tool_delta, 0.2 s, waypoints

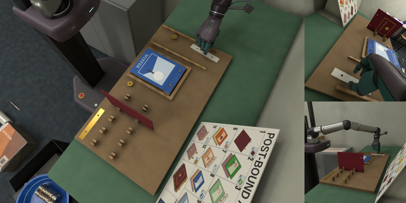R 226 646 479, 14 98 -11, -61 0 -79, 13, tips 15 27 124, 15 67 126, 6 43 74, -10 40 66, -21 39 60. Base. Camera 702, -4 94 34, 100 4 0

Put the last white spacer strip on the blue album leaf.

R498501521500500500501t500499500i500500500m500500500r500499500l501500501 B500500501
